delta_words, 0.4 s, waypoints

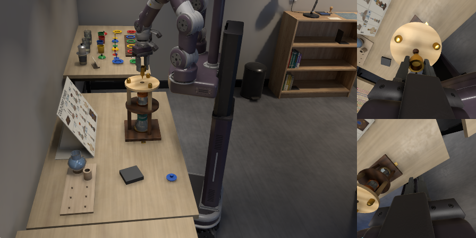R -153 743 1931, 0 100 0, 24 0 97, 13. L -147 711 1650, 0 100 0, 78 0 63, 37. Base. Camera 1103, 3 52 85, 100 -6 0

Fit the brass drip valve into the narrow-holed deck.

R right 0 L down 16 near 2 close 10 B500500500
